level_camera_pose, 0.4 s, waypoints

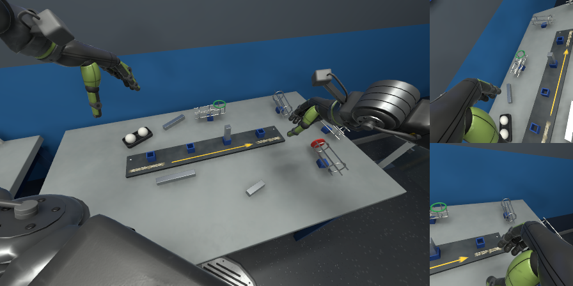R 230 337 365, -39 90 18, 39 -1 92, 50, tips 15 14 124, 21 80 126, 4 79 125, -12 80 121, -28 82 109. L -229 229 341, 0 100 0, -40 0 -91, 96, tips 15 12 123, 21 -106 124, 4 -106 125, -13 -107 122, -28 -104 102. Base. Camera 1388, 0 75 66, 100 0 0
R557584341461590518539499592050t500500500i500500500m500500500r500500500l500500500 L443557335500600500460500409096t500500500i500500500m500500500r500500500l500500500 B500500500

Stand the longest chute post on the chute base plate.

R558584341461590517539499592050m500501501 B491526450
